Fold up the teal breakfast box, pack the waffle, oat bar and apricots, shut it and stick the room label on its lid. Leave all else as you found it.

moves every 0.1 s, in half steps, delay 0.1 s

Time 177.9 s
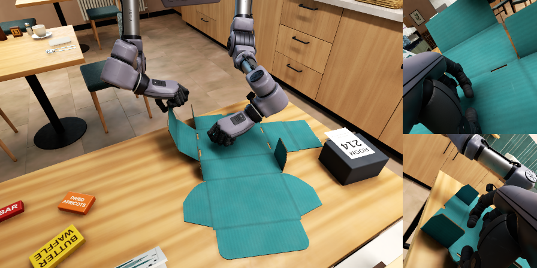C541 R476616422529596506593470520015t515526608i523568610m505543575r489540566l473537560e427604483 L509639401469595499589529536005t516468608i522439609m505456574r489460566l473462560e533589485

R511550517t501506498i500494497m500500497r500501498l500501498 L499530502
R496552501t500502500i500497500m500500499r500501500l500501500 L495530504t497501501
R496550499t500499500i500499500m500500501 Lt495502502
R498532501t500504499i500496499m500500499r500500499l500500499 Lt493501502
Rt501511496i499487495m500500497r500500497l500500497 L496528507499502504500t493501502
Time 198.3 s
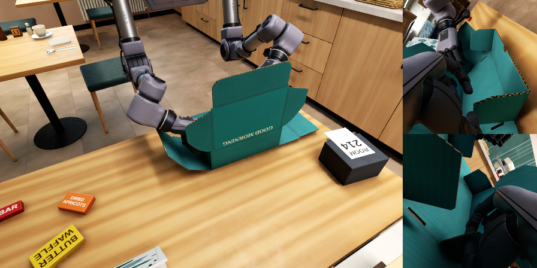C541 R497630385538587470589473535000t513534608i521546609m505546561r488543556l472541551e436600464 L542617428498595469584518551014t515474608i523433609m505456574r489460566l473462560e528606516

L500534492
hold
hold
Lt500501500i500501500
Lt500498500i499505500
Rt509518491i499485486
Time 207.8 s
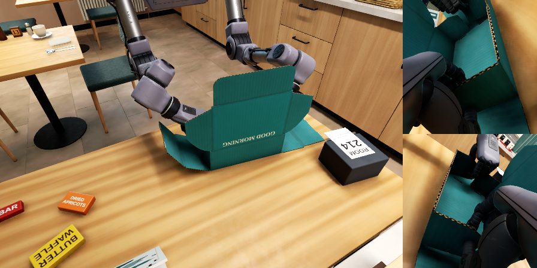C541 R494628397517599498598483507000t515533609i521546608m505546566r488542556l472539551e442601469 L552634411504599484580506559002t515468608i521452606m505451565r488457555l472460549e534598500

Lt500505500i501490502m500504505r500502505l500501504
Rm500499498 Lt500505501i501491502m500503505r500504507l500501507
Lt500502501i501493502m500503507r500502509l500499509
L497510503510498505500t500499500r500501507l500500510
L499496502515496510500t500498500r500500507l500500508
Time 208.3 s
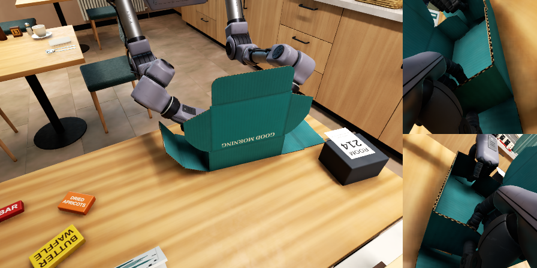C541 R494627397517599498598483507000t515534609i521546608m505546564r488543555l472540551e442601469 L551634411504599484580506559011t516474609i522440609m505455571r489460562l473462555e533598501

R498506501502500499500 L502490499518494511500t500498500r500500505l500500507
R501510498504500501500 L503492497517494509500t500498500r500500501
R500512494505500503500 L501500498515494510500t500497499r500500498l500499503
R500514494505500503500 L501504498514494511500l500499503
R501516496504502501500 L502506499515494510500t500497499m500501501l500499501
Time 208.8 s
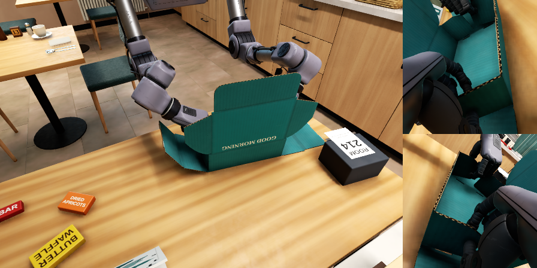C541 R494628396516599500598484506000t515534608i521546608m505545563r488543555l472540551e442600467 L551632411496600495577506564010t516473609i522439610m505456574r489460567l473462565e537595497

R499518496504502501500 L499508498515496510500r500500499
R497520497505502503500 L498508501513498509500l500500498
R498520499505502503500 L499508502508498506500t500497499m500501500l500500498
R498518501 Ll500500498
R497516505502500501500t504517492i499486489m500500499 Lt501497499l500500498
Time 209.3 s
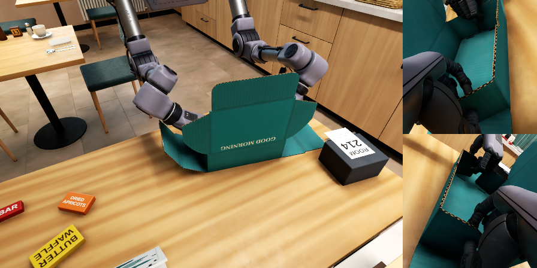C541 R495630394514599503599486504000t514534608i521547608m505545563r488543555l472540551e443598465 L552631411490599503574506567009t515472609i522439610m505456575r489460566l473462564e540592494

Ll500500498
R498512507 Lr500499501l500500497
Lm500501499l500500497
Ll500500497
hold
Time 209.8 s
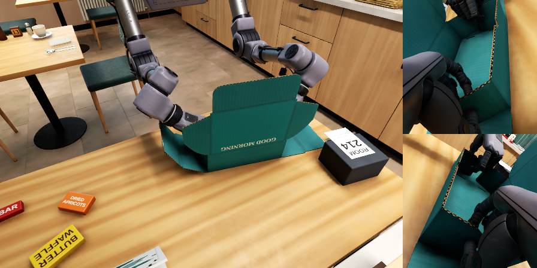C541 R495631394513599504599486504000t514534608i521547608m505545562r488543555l472540551e443598464 L552632410489599503574506567009t515472609i522439610m505457575r489460566l473462560e540592494

Lt501497499l500501500
Ll500500501
Li500499500l500500501
L496502501494502493500t501498499
L498498499483506486500
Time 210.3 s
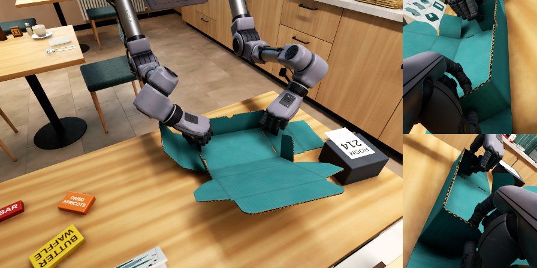C541 R494631394513599504599486504000t514534608i521547608m505545562r488543555l472540551e443598464 L552632411489599504574505567009t515472608i522438610m505457574r489459566l473462559e540592493

L498496499478508482500t501498499m500500499
L499496498475508480500m500500499
L501496496475506480500m500499500
L501498496475506480500t500499500m500500501
L501498496473504481500
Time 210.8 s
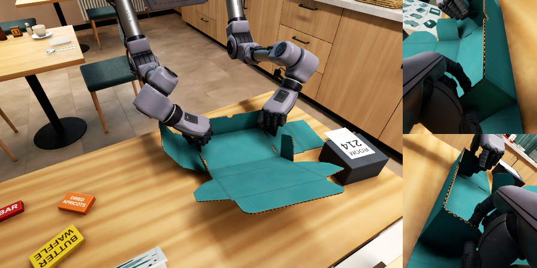C541 R494631394513599504599486504000t514534608i521547608m505545562r488543555l472540551e443598464 L552631409505599486579505562008t516471608i522438610m505457574r489459566l473462559e534596498

Rt505517492i499486488 L499500498473502481500t499501501
L499500496473502481500
L499502496475502480500t499500500i500501500
L501502498483502486500t500496500i500504500
Lt500495500i500505500
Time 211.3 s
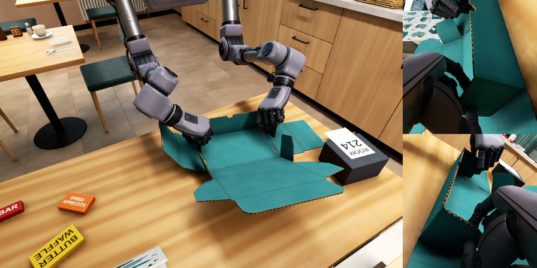C541 R494631394513599504599486504000t515534608i521547608m505545562r488543555l472540551e443598464 L553630406521590462581505558008t516471608i522438610m505457575r489459566l473462559e526601505

Lt500495500i499505500
Lt500499500i500505500
Lt500502500i500505500
Li500505500
Lt500499500i500501500
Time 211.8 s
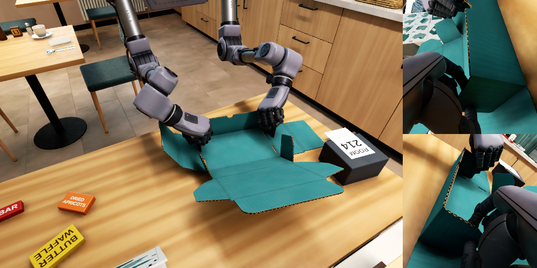C541 R494631394513599504599486504000t515534608i521547608m505545562r488543555l472540551e443598464 L553630406524588459582505557001t515467609i522446610m505456575r489459566l473462559e525602506

Lt501493498i500504497m500500498r500500499l500500499
Lt501486495i499509494m500500497r500500497l500500497
Lt502482491i499514490m500500497
Lt502484492i499510493m500500497r500500497l500500498
Lt502488495i500507496m500500497r500500497l500500498
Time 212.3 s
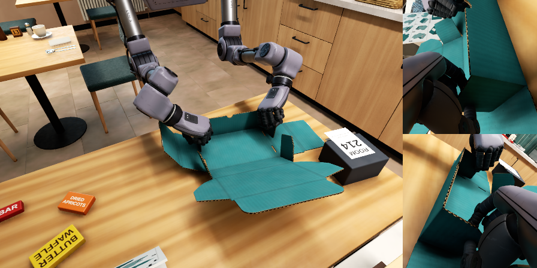C541 R494631394513599504599486504000t515534608i521547608m505545562r488543555l472540551e443598464 L553630406524588460582505557000t515464608i521451607m505455573r489459564l473462557e525602506

L496504501m500500497l500500498
Rt505515494i499487489 L492510500m500500497r500500497l500500498
Rt502507497i499493495 L492512500t502488494i500508495m500500497l500499498
Rt500499500i500499500 L496512501t502486493i499509495m500500497r500499497l500499498
Ri500501500 Lt503484492i499510494m500500497r500499497l500499498
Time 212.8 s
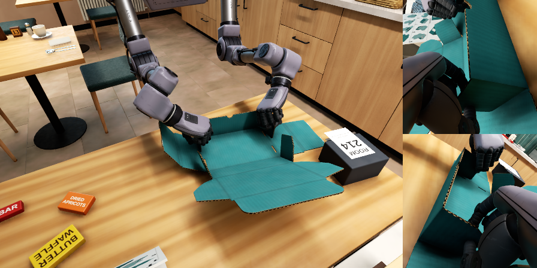C541 R494631394513599504599486504000t515534608i521546608m505545562r488543555l472540551e443598465 L552630406524588459582505557000t515465608i521452607m505454570r489459559l473462554e524602506

Rt500499500i500501501 Lt503483491i499511493m500500497l500499498
Rt500499500i500501501 Lm500500497r500499498
Rt500498500i500502501 Ll500499499
Rt500494501i500507501m500500502r500499502l500499501 Lm500501498r500499499
Rt501492500i501512500m500499504r500499505l500499504
Rt501496500i501511500m500498510r500497506l501498505
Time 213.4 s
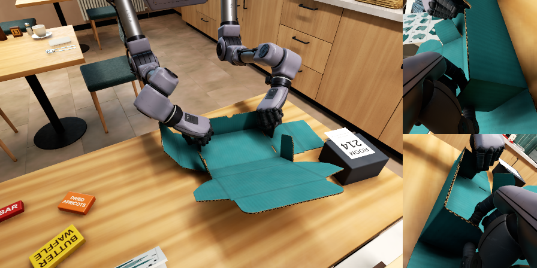C541 R495632394514599504599486504003t514530608i521550609m505546562r488543556l472540551e443598465 L552631406523588459582505557000t515464608i521451607m505453566r488458556l472460551e524602506

Rt501501500i501506500m500498513r500498506l501498505
R499478502500500500500t500499500i500505500m500499510r500499505l500499505 Lt504484492m500501499
R501444502t500496500i500506500m500500509r500500504
R507430481488496495500t500496500m500501506
R509440453476494488500t500499500m500501501l500500501
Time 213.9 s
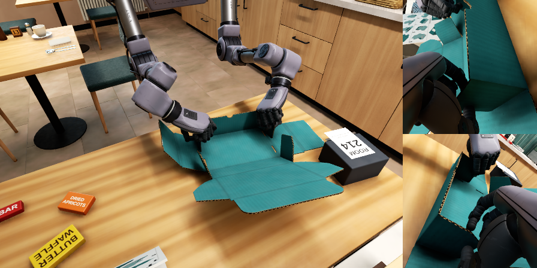C541 R494626394514599504599486504014t515524608i522563609m505543574r489540565l473538558e443598464 L552631406523588459582505557000t515464608i521452607m505454564r488457556l472460551e524602505

R511462438468492484500t500502500m500500498
R513476431463492482500t500503500m500500497 Lm500501498
R513482430461492482500t500503500
R514484427461492482500t500501500
R511504445471496488500t500501500
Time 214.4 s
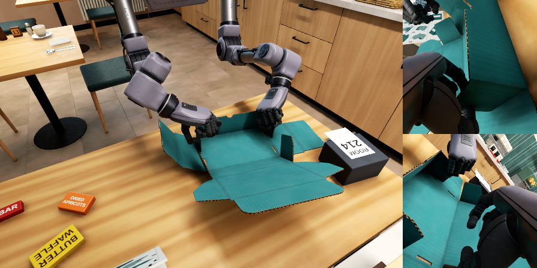C541 R498615377528593477596476516015t515525608i523566609m505544574r489540566l473538559e442593456 L552631406523588459582505557000t515464608i521451607m505454563r488457556l472460551e524602505

R504532470t501504499i500496499m500500499r500500499l500500499
R502550487497500497500t500501500i500498500m500499500r500500501l500500501
R503552489i500499500m500500501l500500501
R502540491t501505499i500496499m500500499r500500499l500500499
Rt501511496i499490495m500500497r500500497l500500497
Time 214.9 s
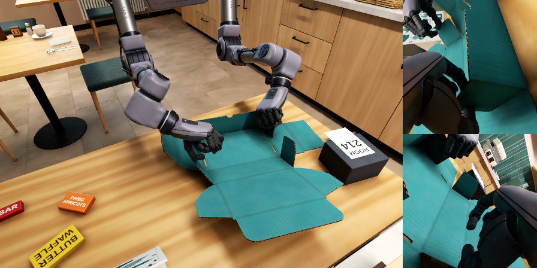C541 R501622367534588467594472522011t515528608i522564609m505543574r489540566l473537560e441590452 L552631406523588459582505557000t515464608i521451607m505455562r488457556l472460551e524602506

R498504501t502516493i499486492 L499510502
Rt501514494i499488494m500500497r500500497l500500497
Rt499492504i500506505m500500499r500500499l500500499
Rt499492505i500504506m500500503r500500503l500500503
Rt499497504i500501505
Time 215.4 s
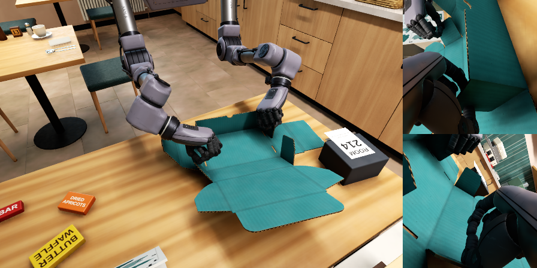C541 R501625367534588466594472522000t516540604i522553605m505543570r489540562l473538556e441590452 L552631406523588459582505557000t515464608i521451607m505455562r488457556l472460551e524602506

Rt500504502
Rt500506500i500495500
R499500502t500505500i500495500
R496502514t500504500
R492506529t500503500
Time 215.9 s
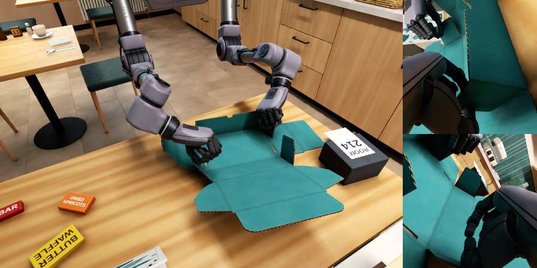C541 R501624367534588466594472522000t516540608i521552610m505543574r489540566l473538560e441590452 L552631406523588459582505557000t515464608i521451607m505455562r488457556l472460551e524602506

R491510540t501504498i500495497m500500499r500500499l500500499
R490512543t501502498i500496497m500500497r500500497l500500497
R490514543i500496498
R489518541m500500497r500500497l500500498
R490524538m500500497r500501498l500501498
